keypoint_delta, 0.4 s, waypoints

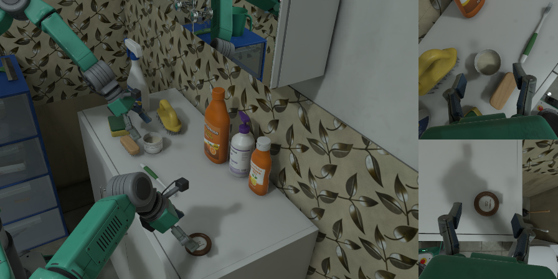R -35 759 661, 53 82 22, 38 0 -92, 92. L -199 748 1085, 57 81 -13, -22 0 -98, 87. Camera 1679, 2 59 81, 100 -3 0

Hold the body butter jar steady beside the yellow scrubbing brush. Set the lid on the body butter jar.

R504508502 L506508499
